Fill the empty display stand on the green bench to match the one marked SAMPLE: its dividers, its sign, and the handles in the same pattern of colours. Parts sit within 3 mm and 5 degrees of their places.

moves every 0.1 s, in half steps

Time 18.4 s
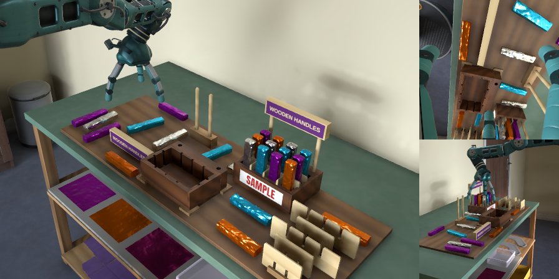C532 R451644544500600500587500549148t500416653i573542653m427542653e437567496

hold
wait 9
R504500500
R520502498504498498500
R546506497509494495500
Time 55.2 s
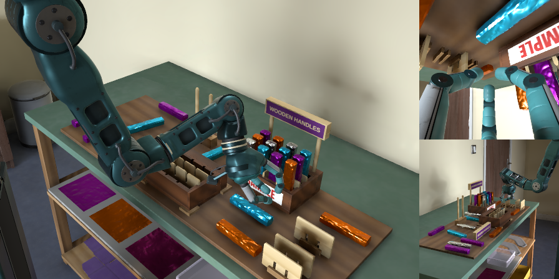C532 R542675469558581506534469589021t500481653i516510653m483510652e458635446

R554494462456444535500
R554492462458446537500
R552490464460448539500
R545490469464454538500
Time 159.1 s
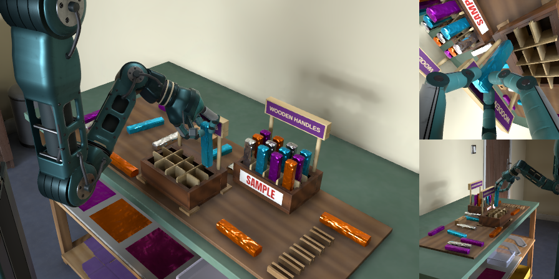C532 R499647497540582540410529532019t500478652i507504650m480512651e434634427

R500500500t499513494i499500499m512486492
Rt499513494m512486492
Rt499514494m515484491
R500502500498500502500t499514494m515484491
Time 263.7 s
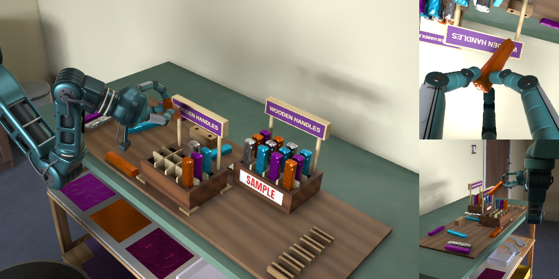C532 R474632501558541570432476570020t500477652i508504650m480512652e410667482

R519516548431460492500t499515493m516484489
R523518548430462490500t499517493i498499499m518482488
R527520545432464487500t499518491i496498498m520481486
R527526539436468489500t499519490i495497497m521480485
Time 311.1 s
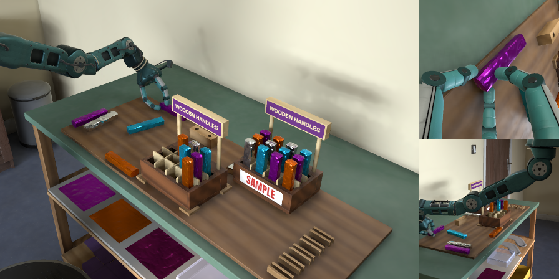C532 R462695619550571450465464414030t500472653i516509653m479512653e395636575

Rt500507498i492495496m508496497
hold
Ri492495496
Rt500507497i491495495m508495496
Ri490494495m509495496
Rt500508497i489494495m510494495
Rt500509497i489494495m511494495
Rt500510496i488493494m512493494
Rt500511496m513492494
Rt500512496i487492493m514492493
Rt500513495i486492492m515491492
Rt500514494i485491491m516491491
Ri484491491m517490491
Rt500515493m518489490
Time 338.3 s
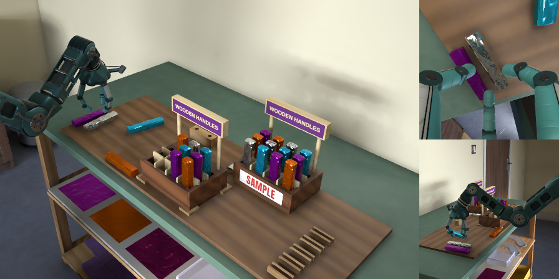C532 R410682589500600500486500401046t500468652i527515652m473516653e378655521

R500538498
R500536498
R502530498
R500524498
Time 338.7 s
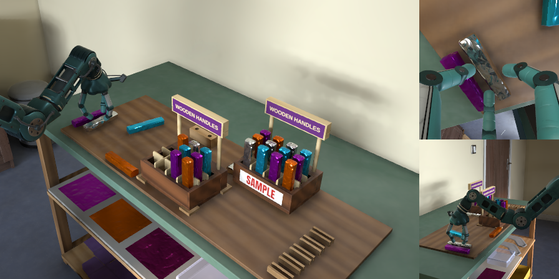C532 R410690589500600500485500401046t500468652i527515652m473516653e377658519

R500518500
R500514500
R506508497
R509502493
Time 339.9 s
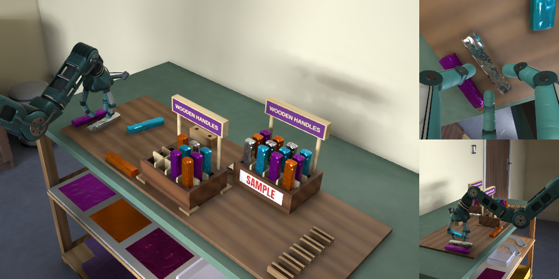C532 R412687587500600500485500401046t500468652i527515652m473516653e378657519

R500474500
R500492500
hold
hold
R497498494502488496500
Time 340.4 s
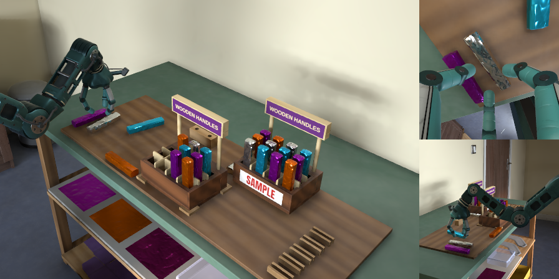C532 R412683587500600500485500401046t500468652i527515652m473516653e379656520

R492496487501472490500
R490494481502460482500
R490494479504452477500
R487496477505444473500
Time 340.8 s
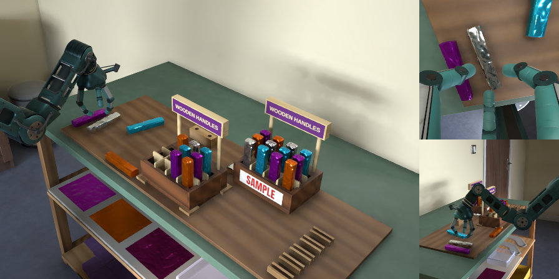C532 R411682584512599504513502401046t500468652i527515652m473516653e377660516

R487498473504438467500
R485500474504436463500
R483500476506436463500
R483502478508438461500
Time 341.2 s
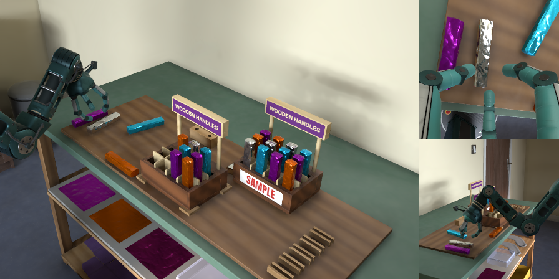C532 R408682579533592519557496418046t500468652i527515652m473516653e371666508

R486506479507440459500
R486508479507440459500
R484508482510442461500
R486508483510448465500
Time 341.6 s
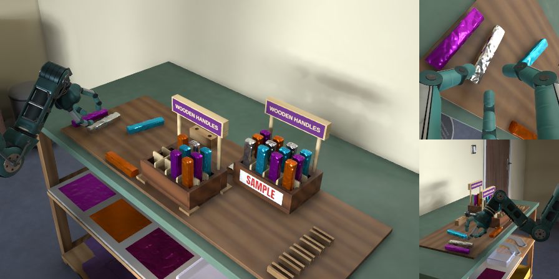C532 R405682575546578543584478449046t500468652i527515652m473516653e365673496

R488506485509454469500
R490506487507462473500
R493506491506472479500
R498504496503486490500
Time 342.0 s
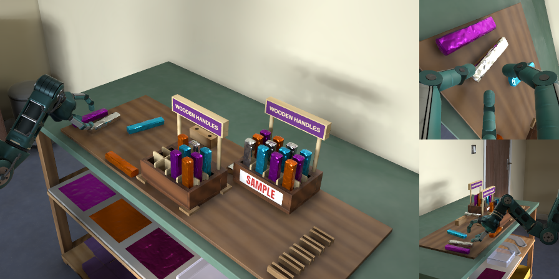C532 R403683573546566559589464472046t500468652i527515652m473516653e361676488

R498500500
hold
hold
R506516503500498500500
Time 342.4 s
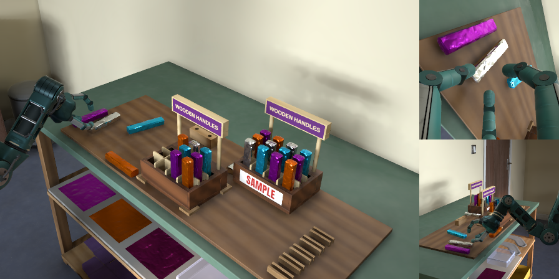C532 R402684573545565561589462475046t500468652i527515652m473516653e360676488

R509532507
R509538509
R509536509
R507532507
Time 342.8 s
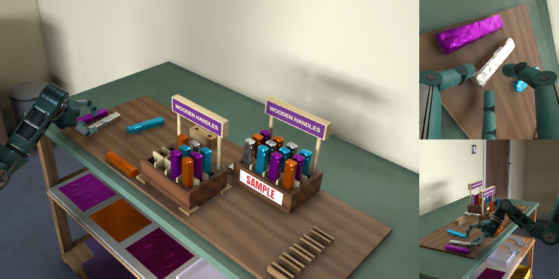C532 R404691575545565562589462475046t500468652i527515652m473516653e360676486

R505524506
R502512502
R500504500
hold
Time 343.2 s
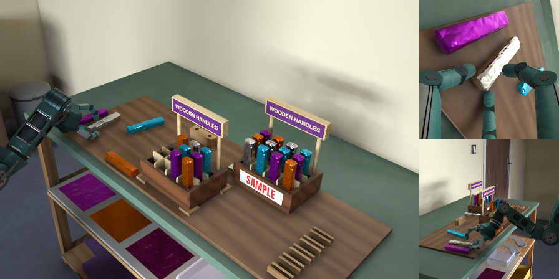C532 R405694575545565562589462475046t500469652i527515652m473516653e360677486

hold
R500502500t500505500i496498500m505497500
hold
R500504500t500505500i496498500m505497500
Rt500505500i496498500m505497500
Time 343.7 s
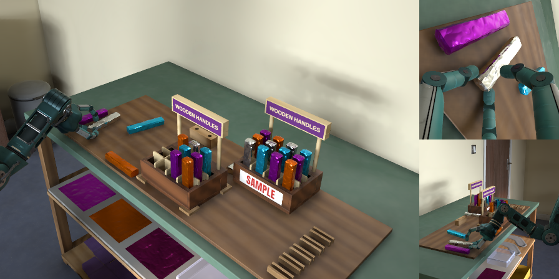C532 R405695575545565562589462475035t500474652i523513652m478513653e360677486

Rt500505500i496498500m505497500
Rt500499500i496498500m501500499
Rt500499500i496498500m500500499
Ri496498500
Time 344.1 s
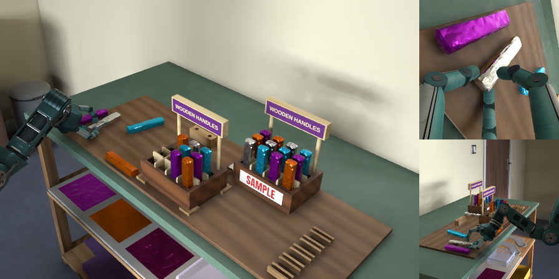C532 R405695575545565562589462475031t500475653i518511652m478513653e359677486

Ri496498500
Ri496498500
Ri496498500
Ri496498500
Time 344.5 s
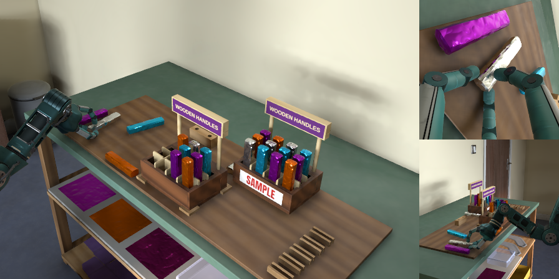C532 R405695575545565562589462475028t500475653i514508652m478513653e360677486

Ri496498500
Ri496497500
Ri495497500
Rt500507498i493496496m508495497
hold
Rt500506498i493496495
Ri492496495m508495496
Rt500507497i492495495m509495496
Rt500508497i491495495m511494495
hold
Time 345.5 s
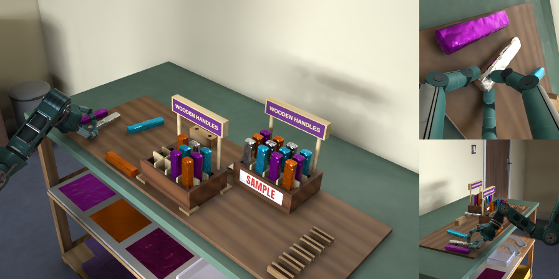C532 R405694575545564562589462475023t500476652i510506651m480512652e359677486

Rt500509496i490494494m513493494
Rt500510496i489494494m514492494
R500496500t500511495i488493493m515492493
R500488500t500512495i487493492m516491492
R500478500t500513494i487492492m517491491
R500474500t500512495i489494494m515492492
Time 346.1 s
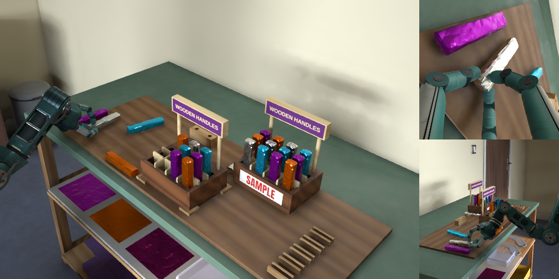C532 R405692575545564562589462475021t500477652i508505650m480512652e360676486

R502468502m515492492
R502464502i492496495m515491492
R500462500i494496496
R500462500
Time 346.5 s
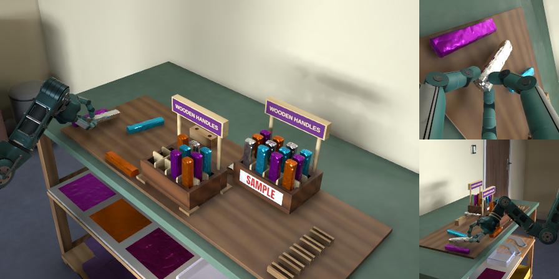C532 R405686575545565562589462475019t500477652i506504650m480512652e362675489

R500464500
R500472500
R500482500i495497497m515491492
R500494500
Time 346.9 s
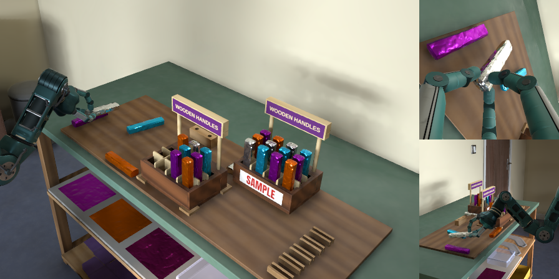C532 R405679575545565562589462475019t500477652i507504650m480512652e364674492

hold
Ri495497498m515490492
R502500498500498498500m515490492
R514494484500490486500m515490492
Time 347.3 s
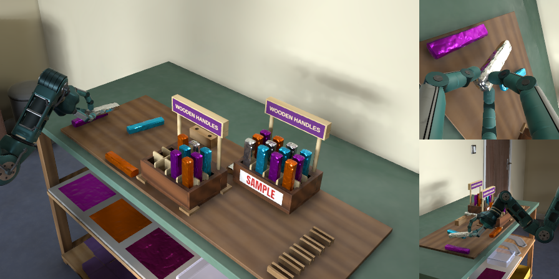C532 R405679575545565562589461476019t500477652i507504650m480512652e364674492

R526486467501482474500m515489492
R539480449502474462500i496498498m515489492
R547474438502470449500m515489492
R554472429503466439500m515489492
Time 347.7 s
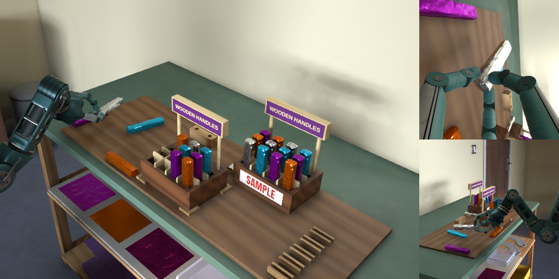C532 R414673564549548573575434493019t500477652i507504650m480512652e363676486

R560470425501464434500t500514493i494497496m517488490
R560470423496462430500t500516492i492496495m519486488
R560470423490464431500t500518491i490495494m521485487
R558470425484464431500m521485487
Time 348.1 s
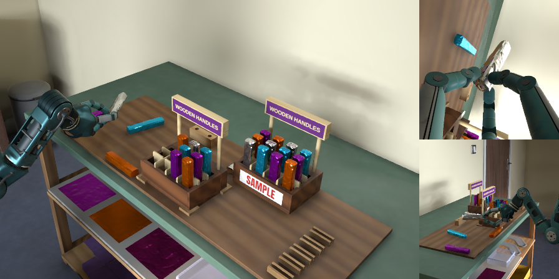C532 R427666547545527585532406513019t500477652i506504650m480511652e362677478

R558470425480464432500m521485487
R556470427474466432500i491495495m521485487
R556470427471466435500m521484487
R556468429469468435500m521484487
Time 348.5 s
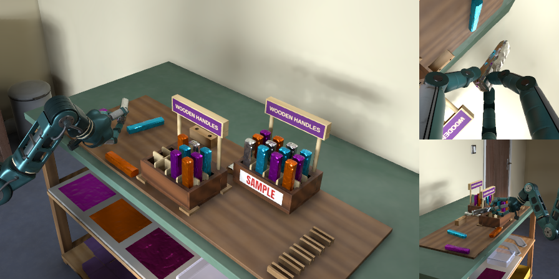C532 R439660531533525591479408533018t500477652i506504650m480511652e369676475

R556466429467468435500m521484487
R553466432461470438500m521484487
R551466434455472443500i492496495m521484486
R547468436446474450500m520484486
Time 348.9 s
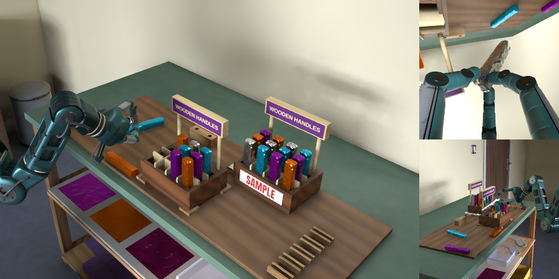C532 R450653516526540588435440547018t500477652i506504650m480511652e381672472

R543468439439476455500t499518492m520483487
R542464447435478459500t499517492i492496496m520484487
R543462455435480461500t499517492m520484487
R551462474439480457500t499518492i492496496m520483487
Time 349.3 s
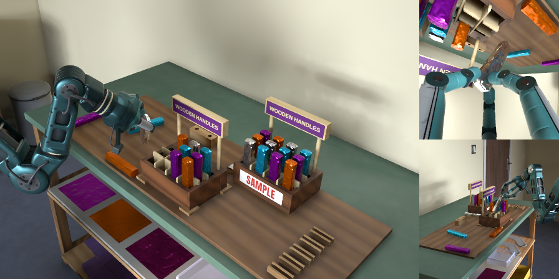C532 R460646504530569565415489551018t500477652i506504650m480511651e397664473

R560466493444478452500m520483487
R559478507452480453500m520483487
R554494512461484458500t499518491m520483487
R531522509477490474500t499518491m520483487
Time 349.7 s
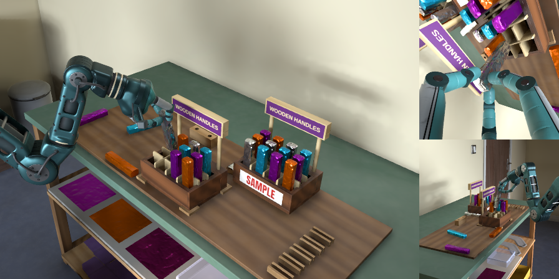C532 R471642504544576547412528537018t500477652i506504650m480511651e399661478

R511540505t499518491m520483486
R500532502t499515493i495497497m517485489
Rt499513494i497499498m514486491
R498502502t499513494m515486491
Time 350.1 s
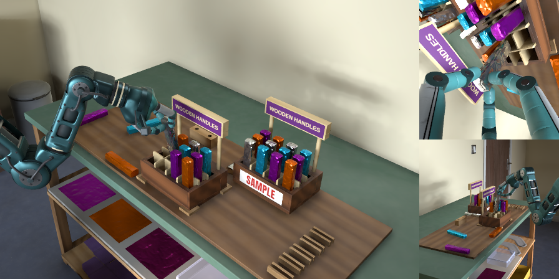C532 R473648504546576545412533535019t500477652i507504650m480511652e395665478

Rt499514494m515486491
Rt499514494m515486491
R500500500t499514494m515486491
R500502500t499514494m515486491
R500504500t499514494m515486491
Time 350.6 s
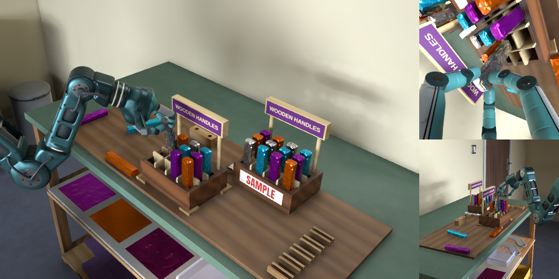C532 R473648505546576545412533535019t500477652i507504650m480511652e394665478

R500508500498500502500t499514494m515486491
R500510500t499514494m515486491
R500508498t499514494m515486491
R495504494t499514494m515486491
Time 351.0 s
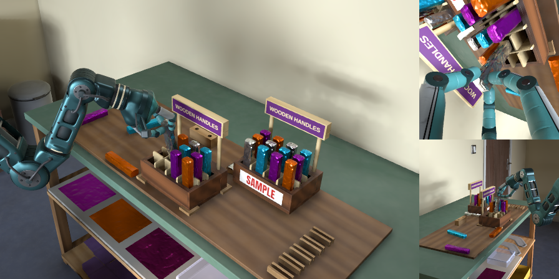C532 R473650504546577545412532535019t500477652i507504650m480511652e393665478

R495502494t499514494m515486491
R500504500498500502500t499514494m515486491
R505506506t499514494m515486491
R507506507496500504500t499514494m515486491
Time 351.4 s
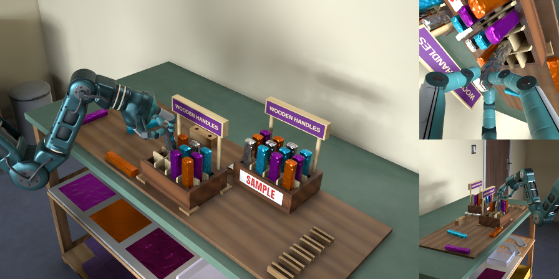C532 R473651504545578544411531534019t500477652i507504650m480511652e393666478

R507506507495500507500t499514494m515486491
R507504505492500505500t499514494m515486491
R507504505494500505500t499514494m515486491
R507504507494500505500t499514494m515486491
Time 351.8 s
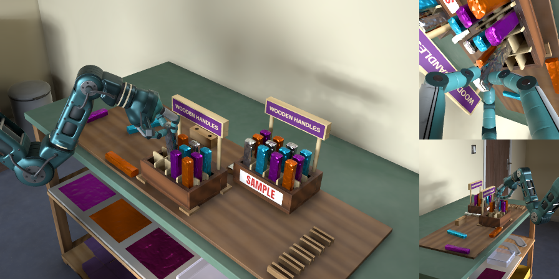C532 R474653506541582540410529533019t500477652i507504650m480511652e396664480

R505504508494500505500t499514494m515486491
R505506506496500504500t499514494m515486491
R504506504496500504500t499514494m515486491
R504506504t499514494m515486491
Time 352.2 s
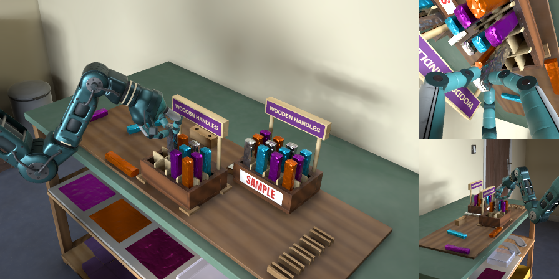C532 R475654507538584538409527532019t500477652i507504650m480511652e397662481

R504508504496500502500t499514494m515486491
R502508504496500504500t499514494m515486491
R502506504496500504500t499514494m515486491
R504506504496500502500t499514494m515486491
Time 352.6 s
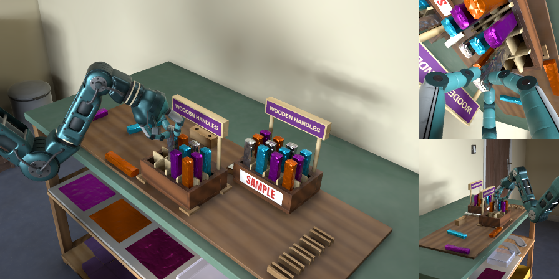C532 R476656507536586535408525531019t500477652i507504650m480511652e398662482

R504504504t499514494m515486491
Rt499514494m515486491
R500500500t499514494m515486491
Rt499514494m515486491
Rt499514494m515486491
R500504500t499514494m515486491
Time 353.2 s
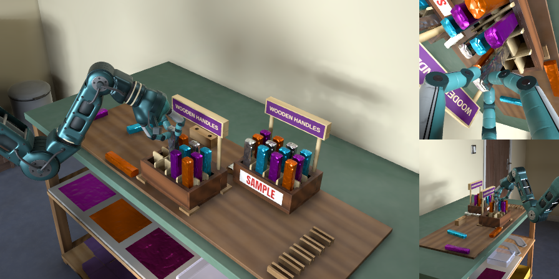C532 R476656508536587535408526531019t500477652i507504650m480511652e398661483

R498512500500500502500t499514494m515486491
R498522500t499514494m515486491
R498528498t499514494m515486491
R500530498t499514494m515486491
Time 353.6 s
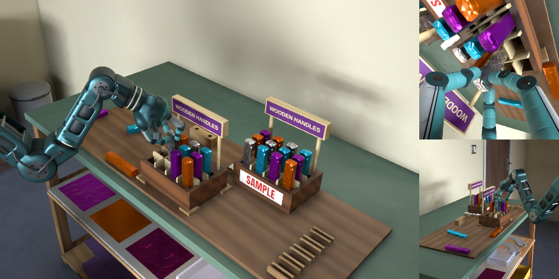C532 R476660508535587535408525531019t500477652i507504650m480511652e396663482

R500530500t499514494m515486491
R500526500t499514494m515486491
R500518500t499514494m515486491
R500512500t499514494m515486491
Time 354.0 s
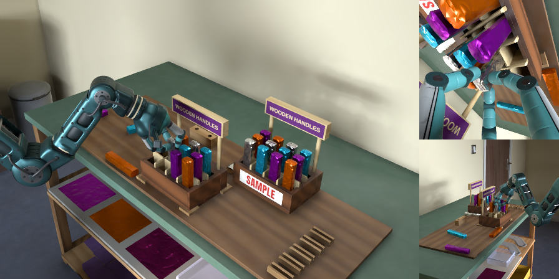C532 R476666508535587535408525531019t500477652i507504650m480511652e393665481

R498510500t499514494m515486491
Rt499514494m515486491
R500504500t499515493m516485489
Rt499516492i495497498m518484488
